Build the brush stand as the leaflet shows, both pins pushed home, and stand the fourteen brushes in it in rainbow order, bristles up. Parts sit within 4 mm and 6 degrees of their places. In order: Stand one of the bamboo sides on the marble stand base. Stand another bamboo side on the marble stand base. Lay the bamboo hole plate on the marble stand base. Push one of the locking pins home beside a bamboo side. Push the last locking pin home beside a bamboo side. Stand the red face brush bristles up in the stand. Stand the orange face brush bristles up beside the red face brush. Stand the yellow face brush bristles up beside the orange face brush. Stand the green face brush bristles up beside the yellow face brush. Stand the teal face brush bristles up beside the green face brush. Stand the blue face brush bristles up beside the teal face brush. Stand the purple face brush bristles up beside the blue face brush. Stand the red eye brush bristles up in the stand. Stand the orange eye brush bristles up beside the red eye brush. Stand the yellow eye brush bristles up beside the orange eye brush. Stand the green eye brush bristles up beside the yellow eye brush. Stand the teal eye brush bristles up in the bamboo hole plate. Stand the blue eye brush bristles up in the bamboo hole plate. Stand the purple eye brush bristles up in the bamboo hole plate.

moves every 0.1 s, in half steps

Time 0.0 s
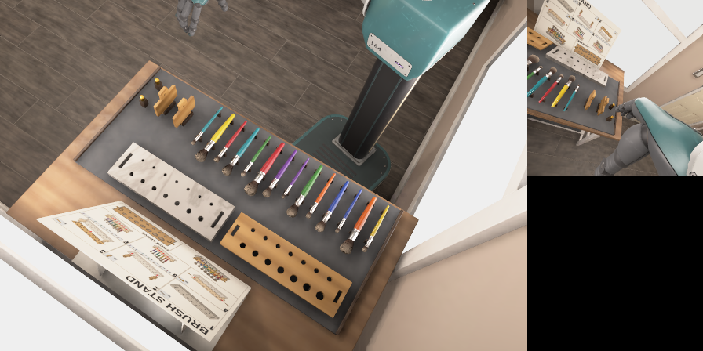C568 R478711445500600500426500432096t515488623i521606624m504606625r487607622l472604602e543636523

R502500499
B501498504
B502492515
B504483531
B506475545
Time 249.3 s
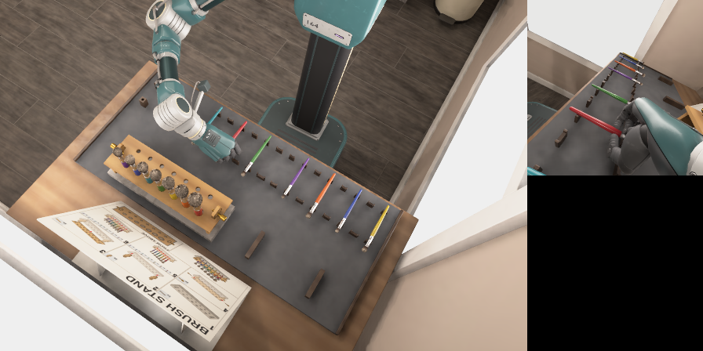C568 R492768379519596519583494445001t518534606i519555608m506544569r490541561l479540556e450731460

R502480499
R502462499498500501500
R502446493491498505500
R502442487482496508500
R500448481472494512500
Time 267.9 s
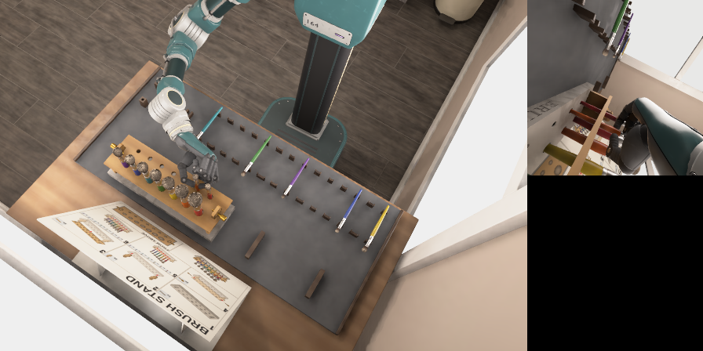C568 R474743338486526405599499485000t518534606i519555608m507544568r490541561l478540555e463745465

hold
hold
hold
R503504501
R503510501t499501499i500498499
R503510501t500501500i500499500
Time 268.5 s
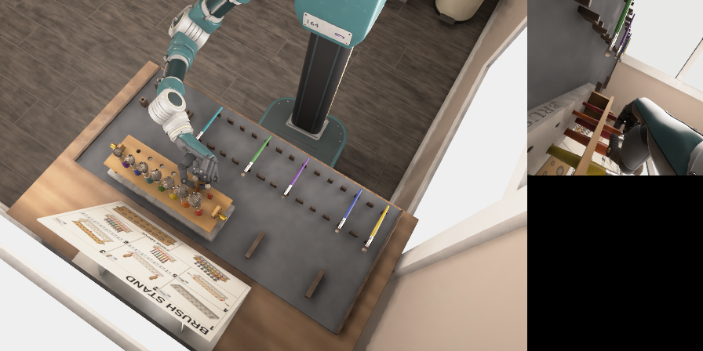C568 R474744338486526405599499485000t518534606i519555608m507544568r490541561l478540555e463745465

R504506501t500499500i500501500
Rt500498500i500501500
R503502501t500498500i500502500
R503500501t500497500i499503500
Rt500496500i499506500m500500501r500500501l500500501
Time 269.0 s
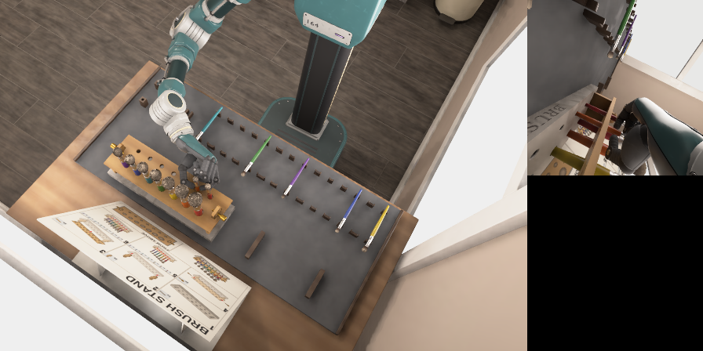C568 R474746338486527405599499485003t517532606i519557608m507544568r490541561l478540555e464746465

Rt500498500i499506500m500500502r500500502l500500502
Rr500499503
R504498505t500501500m500500504r500499503l500500502
R504496513m500500504r500500502
R506494523r500500502l500500501
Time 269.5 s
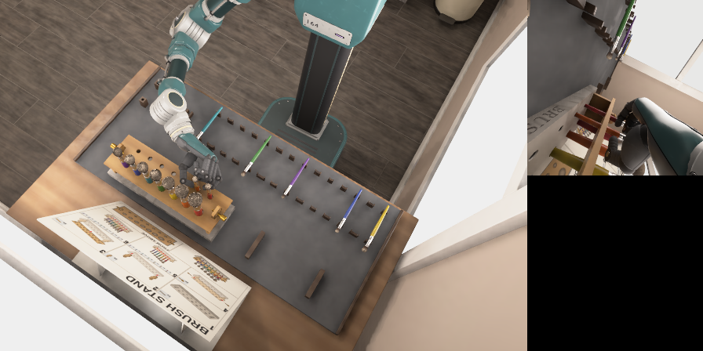C568 R474745339486527405599499485009t517530606i517564608m507543573r490540565l478540558e464746466

R507490533
R508486537l501499501
R508484535l501499502
R507488527l501499501
R506490519
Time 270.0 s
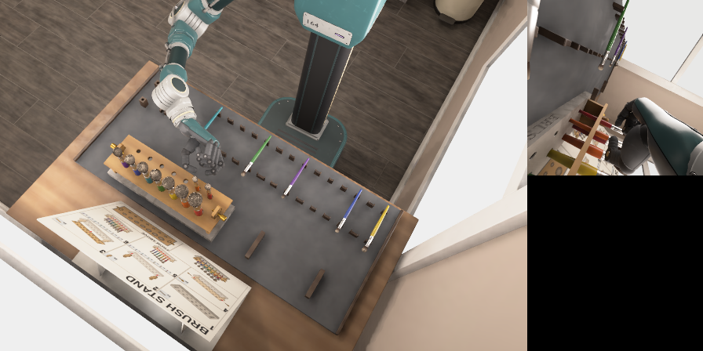C568 R475742348486527405599499485009t517530606i517564608m507544574r490540566l479539560e462744475

R503494509
hold
R503500501
hold
hold
B500504500
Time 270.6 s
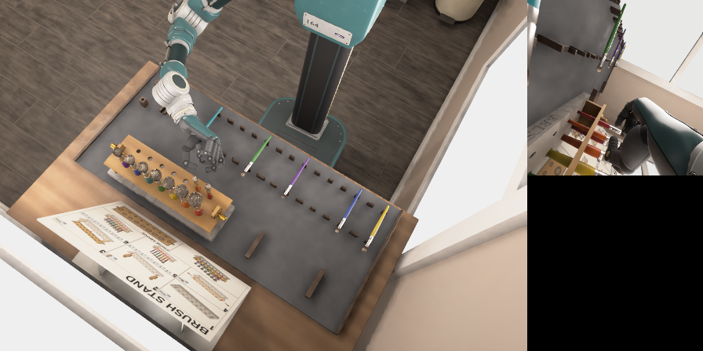C568 R475742349486527405599499485009t517530606i517564608m507544574r490540566l479539559e462744476

B500514500
B500522499
B500522499
hold
hold
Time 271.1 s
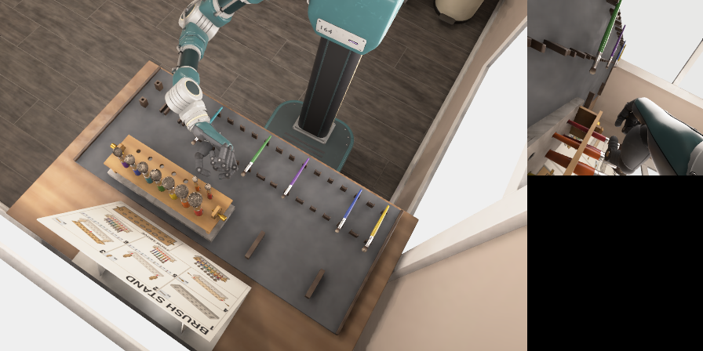C568 R484741345485527405599499485009t517530606i517564608m507544574r490540566l479539559e469744472

hold
hold
hold
hold
hold
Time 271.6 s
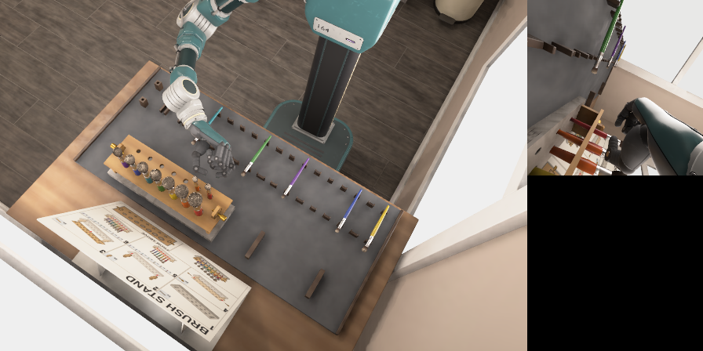C568 R482742346485527405599499485009t517530606i517564608m507544574r490540566l479539559e469744472

hold
R504498501
R519494500504500499500
R537490498508502497500
R559486493517504494500
R573484486526506489500
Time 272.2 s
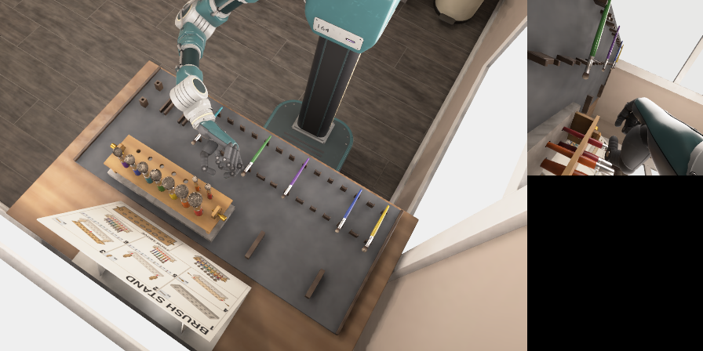C568 R489740345485533407599498483009t517530606i517564608m507544574r490540566l479539559e467743470

R582482481532508487500
R588484479535508486500
R587488477535508486500e524514409
R586494473535508484500
R585500469535506484500
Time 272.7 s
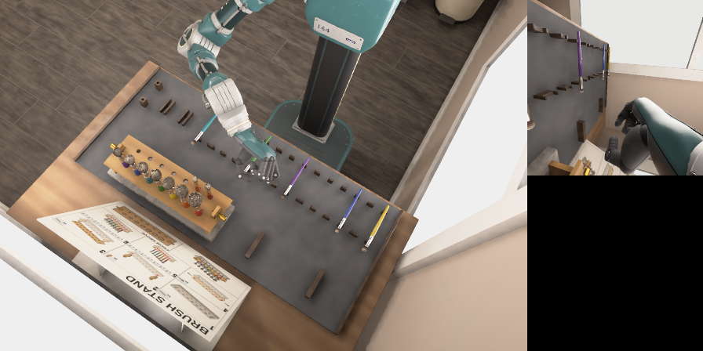C568 R512738339485562423596492475009t517530606i517564608m507544574r490540566l479539559e471745448

R583506465535506486500
R581510464535508486500
R581512464533508485500
R583514464533506485500
R582516462535506486500e536472418
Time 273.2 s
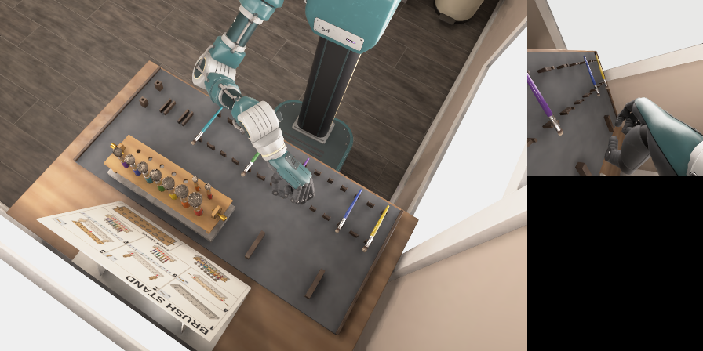C568 R531742331491583445594488467009t517530606i517564608m507544574r490540566l479539559e483743423

R582516462535506486500e518452422
R580516460533506487500e530456427
R580516460533506485500
R582516462533508485500
R582516462533508487500e562466439
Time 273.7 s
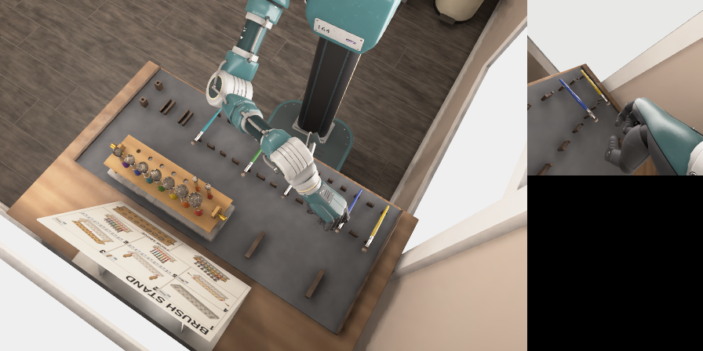C568 R553747321500597475590489457009t517530606i517564608m507544574r490540566l479539559e495734404

R582516462533506487500e547444438
R580516462533506485500e543432439
R578518463533506485500e550430443
R574520464531506485500e562432447
R566520469528506488500e573442459
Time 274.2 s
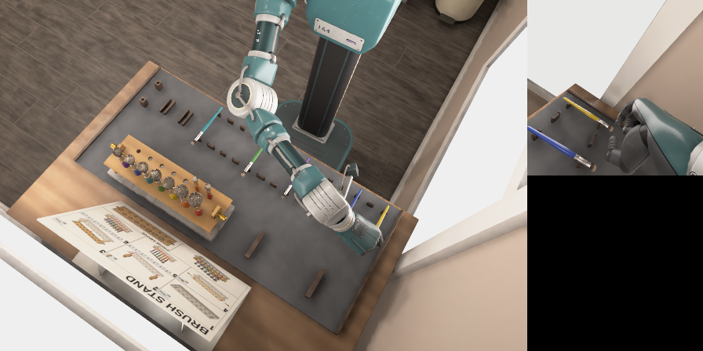C568 R575752312512599507586493449009t517530606i517564608m507544574r490540566l479539559e510717388

R549526483518504492500e557464476
R535534499511502494500e537486492
R516530505503502497500e514498497
R509518508e501502502
R502508506
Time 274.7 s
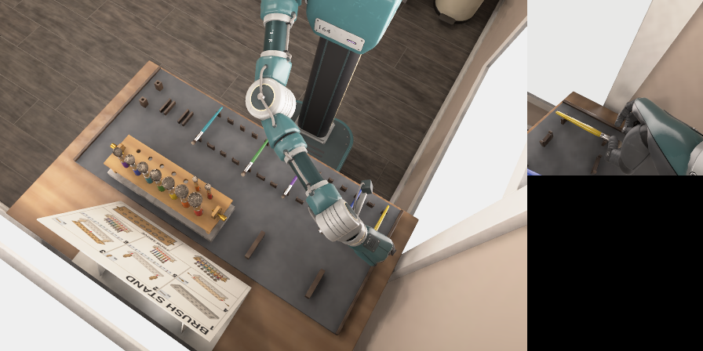C568 R585760309518596519584495445009t517530606i517564608m507544574r490540566l479539559e519712384

R501502504
hold
hold
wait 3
R497500505
hold
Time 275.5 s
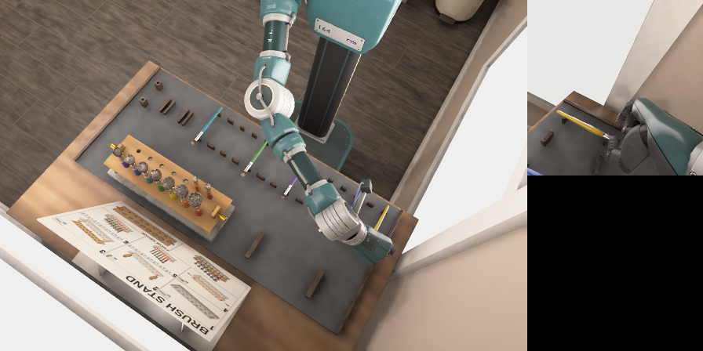C568 R585761310518597519584495445009t517530606i517564608m507544574r490540566l479539559e518712385

hold
hold
R507506515e490502501
R516516528499500498500e479508505
R517526532e479508505
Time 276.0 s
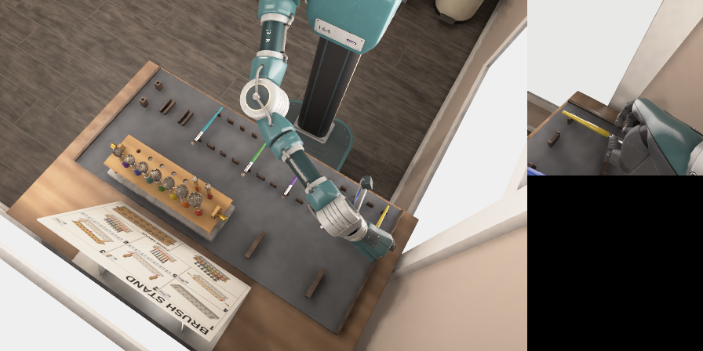C568 R587763313519596519584494445009t517530606i517564608m507544574r490540566l479539559e515713385

R516530528501500497500e487506504
R510526518e494502502
R504518507
R501508502
hold
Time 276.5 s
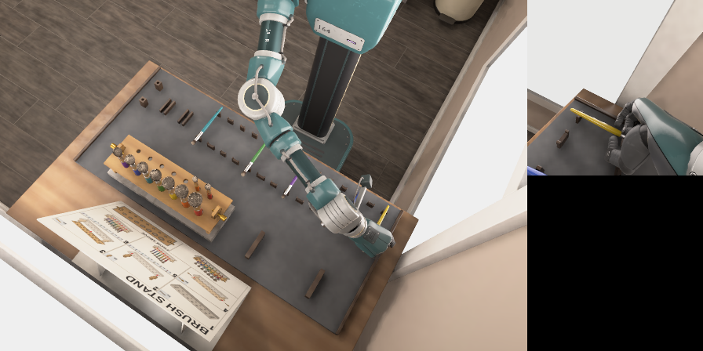C568 R588768316520596519583494445009t517530606i517564608m507544574r490540566l479539559e513714386

hold
Rt500505500i501494499
hold
Ri500495500
Rt500499500i500495500
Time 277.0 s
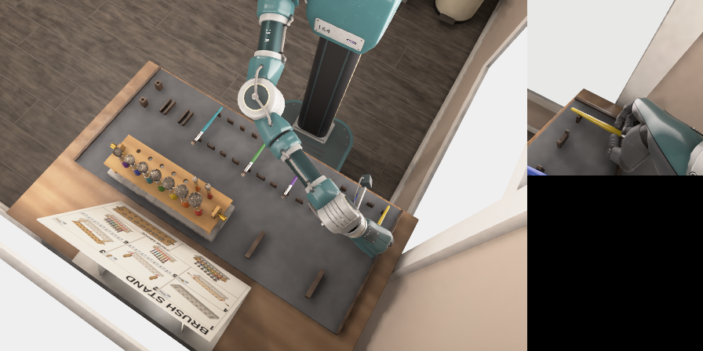C568 R588768316520596519583494445002t517534607i518559608m507544574r490540566l479539559e513714386

Rt500497500i500495500
Ri500495500
Rt500501499i500499499
Rt500503499i500499498m500500498r500500498l500500498
Rt500504499i500498498m500500497r500500497
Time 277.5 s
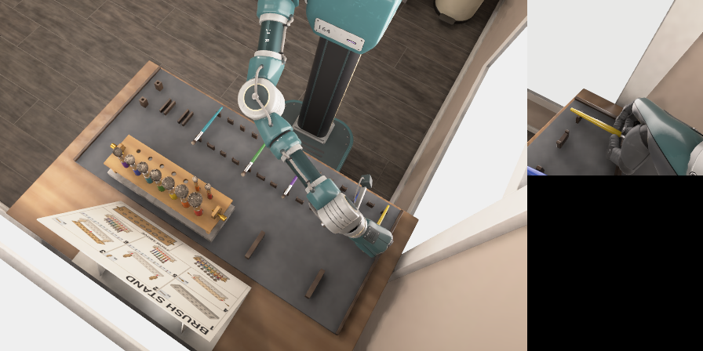C568 R588768316520596519583494445001t517533606i519555607m507544573r490540565l479539558e513714386

Rm500500497r500500497l500500497
Rm500500497r500500497l500501498
Rr500501498l500501498
Ri500498499m500500498
R499490503e494488496
R499472504e487472492
